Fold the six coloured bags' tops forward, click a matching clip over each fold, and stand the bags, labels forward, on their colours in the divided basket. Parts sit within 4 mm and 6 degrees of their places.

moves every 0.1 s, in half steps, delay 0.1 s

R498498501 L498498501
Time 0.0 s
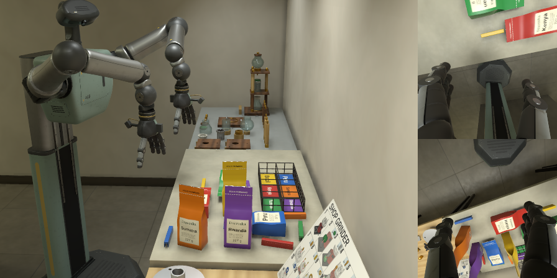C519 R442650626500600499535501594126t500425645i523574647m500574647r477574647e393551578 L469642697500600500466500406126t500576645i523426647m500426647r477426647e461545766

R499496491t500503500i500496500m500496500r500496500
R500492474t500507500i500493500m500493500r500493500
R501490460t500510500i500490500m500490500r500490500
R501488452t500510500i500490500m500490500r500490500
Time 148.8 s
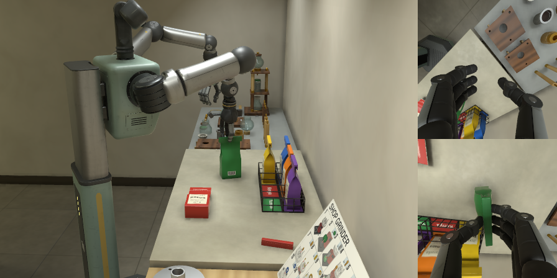C519 R520662714500600509479491597008t500487643i523513646m500512646r477512646e528564639 L500641803500600500575500566038t500529645i523473646m500473647r477473647e431550782

R500518494498498499500
R501496490500496500500e499490496
R505470481500492500500
R518450455500480500500
R527440427498468499500
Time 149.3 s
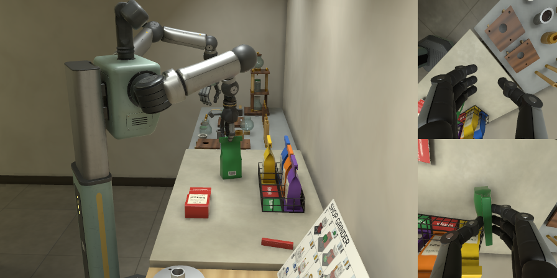C519 R521661713500600509476491597008t500487643i523513646m500512646r477512646e528561637 L500642804499600500575501566038t500529645i523473646m500473647r477473647e431550782

R539442405498458499500
R546440396498450499500e505452408
R552440394498440501500e497450406
R553448400499434502500e491460417
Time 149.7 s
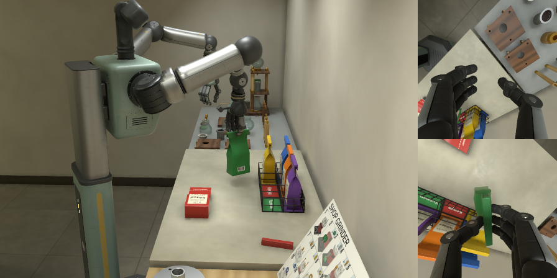C519 R529648694498600508448492585008t500487643i523513646m500512646r477512646e530551618 L500641803500600500575500566038t500529645i523473646m500473647r477473647e430550782

R558464397499430502500e490472419
R561480394499432502500e492482428
R562492390499438502500e492488434
R562496388501444502500e495504433
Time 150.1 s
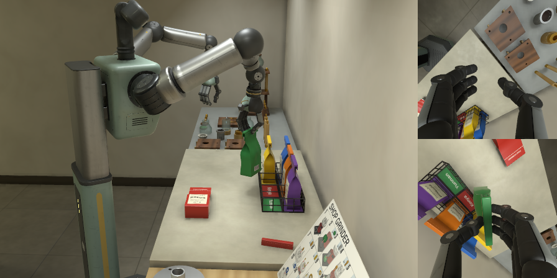C519 R542641672493600505414491550008t500487643i523513646m500512646r477512646e528545599 L500641804500600500575500566038t500529645i523473646m500473647r477473647e430550782

R562500388501450502500e498518435
R558506389501456502500e498516446
R545510413501468502500e497508464
R533512438500478500500
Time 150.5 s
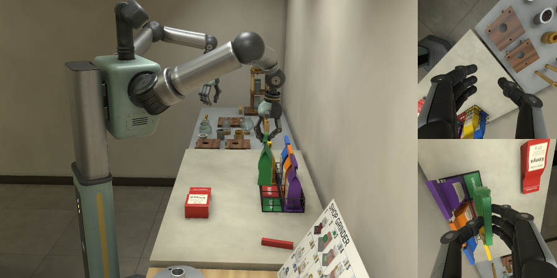C519 R555641648488599503402488515008t500487643i523513646m500512646r477512646e527546584 L500641803499600500575500566038t500529645i523473646m500473647r477473647e430550782

R515508467
hold
R498496499
hold
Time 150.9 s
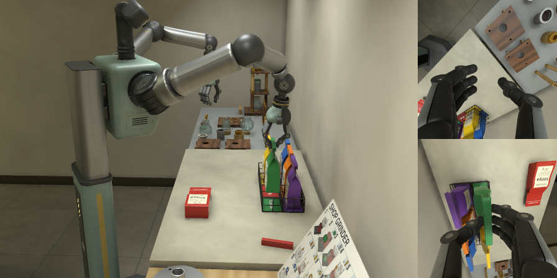C519 R559643640488599502401488506008t500487643i523513646m500512646r477512646e526547580 L500641803499600500575500566038t500529645i523473646m500473647r477473647e430550782

hold
hold
hold
hold
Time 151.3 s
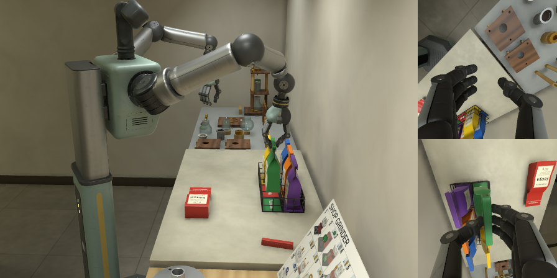C519 R559643640488599502401488506008t500487643i523513646m500512646r477512646e526547580 L500641803499600500575500566038t500529645i523473646m500473647r477473647e430550782

hold
hold
R498514499500498500500
R498530499e514526508
R500546500e520542503
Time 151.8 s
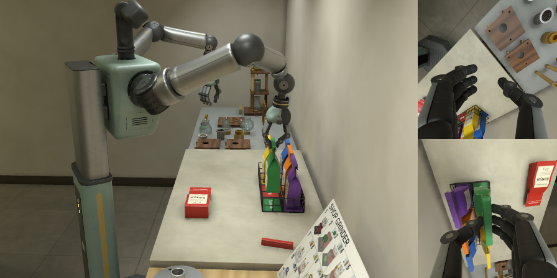C519 R559644640488599501401488505008t500487643i523513646m500512646r477512646e527548580 L500641803500600500575500566038t500529645i523473646m500473647r477473647e431550782

R500554500e519540505
R498556499
R496548499
R496534499e512534501
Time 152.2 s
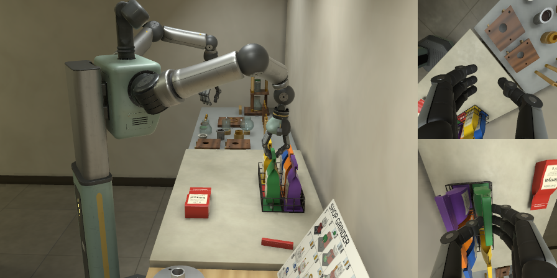C519 R560657640488599501401488505008t500487643i523513646m500512646r477512646e531557581 L500641803499600500575500566038t500529645i523473646m500473647r477473647e430550782

R498518499e509530498
R499508498
hold
R498498499
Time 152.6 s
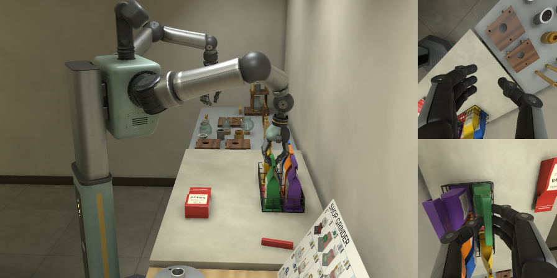C519 R559661640488599501401488505008t500487643i523513646m500512646r477512646e532561580 L500641803499600500575500566038t500529645i523473646m500473647r477473647e430550782

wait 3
R499500498t500519491i500489496m500489496r500489496
Rt500499500i500499500m500499500r500499500
R498502499i500501500m500501500r500501500
R498502499
Rt500500499i500501500m500501500r500501500
hold
Rt500495500i500505499m500505499r500505499
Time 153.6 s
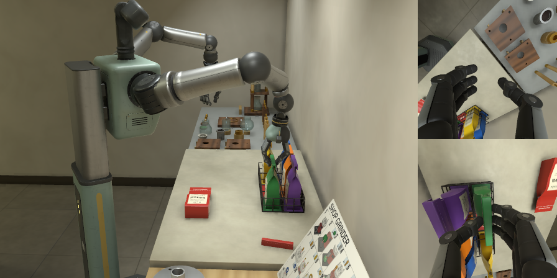C519 R559661640488599501401488505013t500484643i523515646m500515647r477514647e532561580 L500641803500600500575500566038t500529645i523473646m500473647r477473647e431550782

Rt500490501i500509499m500510499r500510499
Rt500489502i500507500m500508500
Rt500494502r500505501
R499484498t500496501i500503501m500503501r500503501
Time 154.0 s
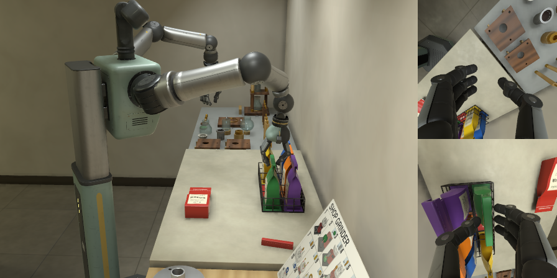C519 R559662640488599501401488505027t500477644i523522646m500522646r477522646e532561580 L500641803499600500575500566038t500529645i523473646m500473647r477473647e431550782

R499458498t500496500i500504500m500504500r500504500
R488438505499500496500t500497500i500504500r500503500
R473434516499500489500
R461440529498500485500
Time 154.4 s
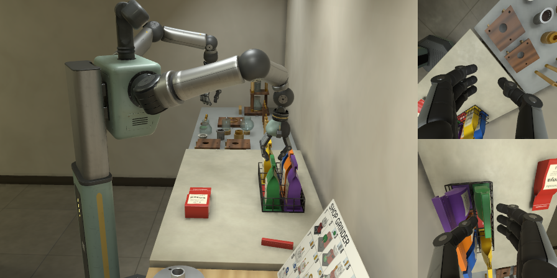C519 R559654641489599501401489505036t500472645i523526646m500526647r477526647e531557579 L500641803499600500575500566038t500529645i523473646m500473647r477473647e430550782

R456450540498500485500
R464464536497500487500e495470526
R483486518
hold
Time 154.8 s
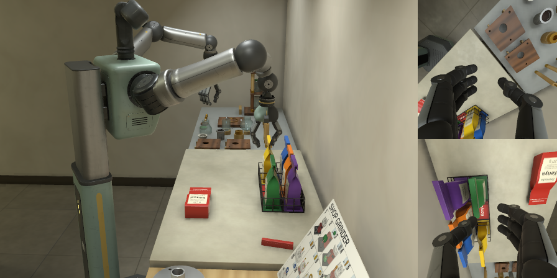C519 R551644648500600500400500505037t500472645i523527646m500527646r477526647e528551581 L500641803500600500575500566038t500529645i523473646m500473647r477473647e431550782

hold
hold
R497498497
B500499500
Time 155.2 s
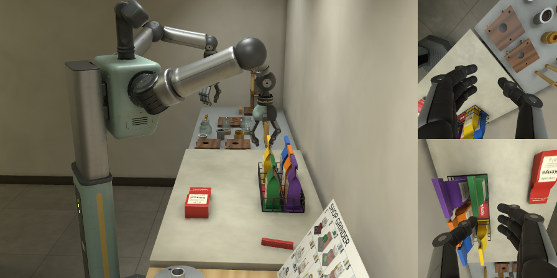C519 R551643649500600499400500505037t500472645i523527646m500527646r477526647e528550581 L500641803499600500575500566038t500529645i523473646m500473647r477473647e431550782

B495491500
B488479500
B482469500
B480467500
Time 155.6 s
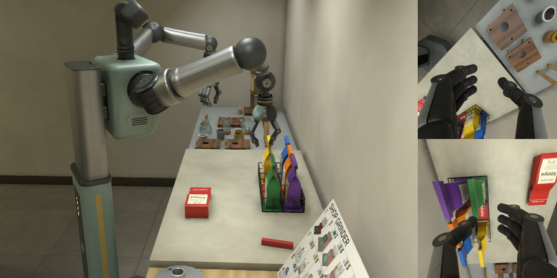C519 R551643646500600499400500505037t500472645i523527646m500527646r477526647e528550577 L500643801499600499575501566038t500529645i523473646m500473647r477473647e430550777

B484474500
B492486500
hold
hold
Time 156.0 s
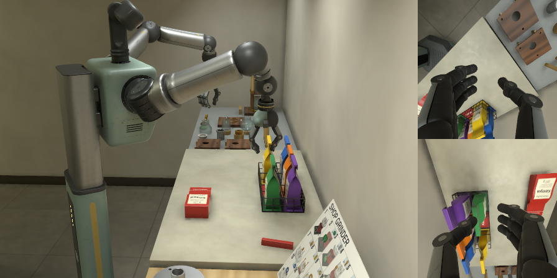C519 R549643628501600501400500505037t500472645i523527646m500527646r477526647e527550564 L499640783500600501575499566038t500529645i523473646m500473647r477473647e429550764

hold
hold
hold
hold
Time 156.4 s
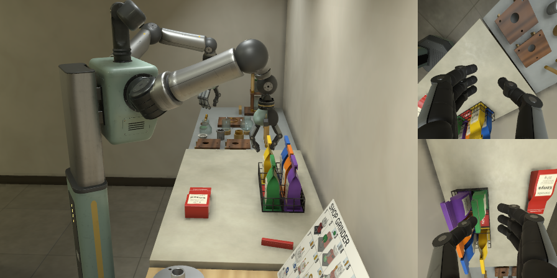C519 R550643633500600499400500505037t500472645i523527646m500527646r477526647e527550565 L499642788499600499575501566038t500529645i523473646m500473647r477473647e429550765

hold
hold
hold
R473508501496500501500t500498500i500502500m500502500r500502500
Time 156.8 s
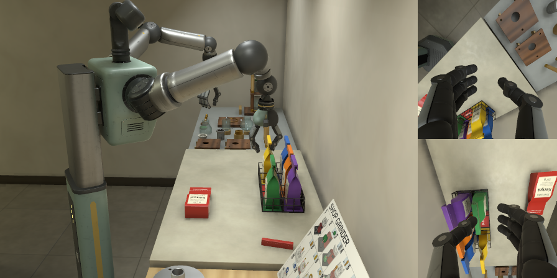C519 R550643631500600500400500505037t500472645i523527646m500527646r477526647e527550564 L499641786499600500575500566038t500529645i523473646m500473647r477473647e430550765

R446518500490500499500t500494500i500505500m500505500r500506500
R424532505484500500500t500491500i500508500m500509500r500509500e510496550
R411542508479500501500t500489500i500511500m500511500r500511500e507484578
R402552510473500501500t500488500i500512500m500512500r500512500e509490601
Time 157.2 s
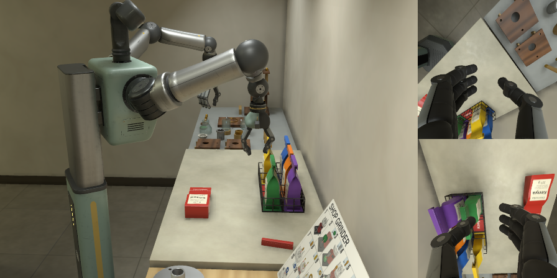C519 R540648632500600493400501505046t500468645i523531646m500531646r477531647e528550570 L499641786499600500575500566038t500529645i523473646m500473647r477473647e429550765

R399558509470500503500t500487500i500512500m500512500r500512500e511508618
R397564508468500504500t500487500i500512500m500512500r500512500e504518635
R397566508466502504500t500487500i500512500m500511500r500512500e492522649
R400568509468502502500t500487500i500512500m500511500r500512500e485542647
